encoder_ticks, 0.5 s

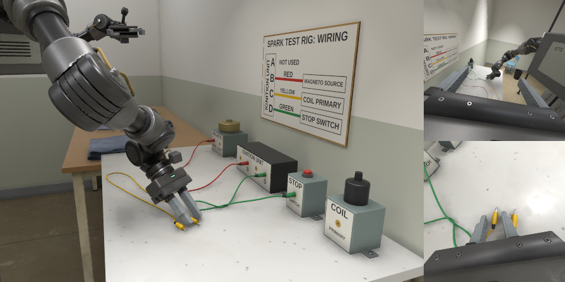R joints -11 60 -29 111 -47 -84 -15, 284 -565 16, 19 -66 -73, -96 -28 0, 31. L joints 69 35 -48 96 -55 46 -120, 493 58 494, -33 -94 -9, -94 34 -5, 110. Torso joints 898. Base. Camera -163 -1102 383, 67 70 -25, 72 -69 0
1920,2735,1718,3308,1517,1089,1879,31,2830,2445,1503,3144,1424,2576,685,110,898,0,0,2048

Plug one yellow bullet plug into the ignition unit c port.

1926,2738,1706,3305,1522,1091,1882,0,2830,2444,1502,3144,1423,2575,685,110,898,0,0,2048
